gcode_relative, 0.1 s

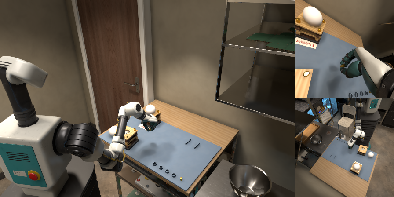R 535 -330 143, 1 0 -100, 64 -77 0, 5, tips 16 35 124, 25 56 126, 6 55 125, -10 43 56, -22 42 51. Base. Camera -562 -554 983, 86 18 -48, 18 -98 -5

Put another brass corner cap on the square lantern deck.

G91 G1 X-0.3 Y0.5 Z0.3 A0.0 B0.0 C0.0 S0.0
M100 (index) -0.4 -1.1 -0.3
M100 (base) -1.9 27.2 -1.5
